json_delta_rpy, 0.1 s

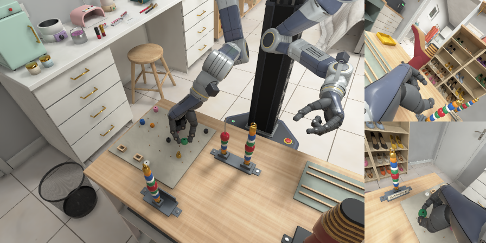R 638 -55 117, 31 22 -93, 58 -82 0, 8, tips 15 30 124, 16 61 126, 7 44 65, -10 42 57, -21 41 52. L 473 235 174, 78 -60 -18, -61 -79 0, 21, tips 16 -21 125, 15 -72 125, 7 -44 74, -10 -40 66, -22 -39 60. Base. Camera 992 237 652, -55 -45 -71, -55 83 -9

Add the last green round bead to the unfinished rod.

{"right": {"position": {"x": -13.5, "y": 9.3, "z": 13.6}, "rotation": {"roll": 0.0, "pitch": -0.1, "yaw": 3.7}, "grip": 0.00}}
